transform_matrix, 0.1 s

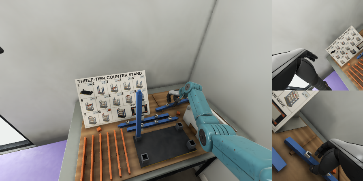R 615 -423 878, 0 0 -100, 99 12 0, 36, tips 15 22 124, 21 73 126, 4 72 125. L 418 221 1355, 0 0 -100, -100 0 0, 96, tips 15 12 123, 21 -106 124, 4 -106 125. Base. Head -16 38. Camera 131 -24 1438, 76 -22 -61, -27 -96 0
right matrix: -0.124 0.992 0.003 0.615 0.992 0.124 0.001 -0.423 0.001 0.004 -1.000 0.878; gripper: 0.036; thumb: 0.015 0.022 0.124; index: 0.021 0.073 0.126; middle: 0.004 0.072 0.125
left matrix: 0.000 -1.000 0.000 0.418 -1.000 0.000 -0.002 0.221 0.002 0.000 -1.000 1.355; gripper: 0.096; thumb: 0.015 0.012 0.123; index: 0.021 -0.106 0.124; middle: 0.004 -0.106 0.125
base: 0.000 0.000 0.000
head: -0.278 0.662

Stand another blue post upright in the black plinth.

right matrix: -0.116 0.993 0.003 0.615 0.993 0.116 0.001 -0.423 0.001 0.003 -1.000 0.865
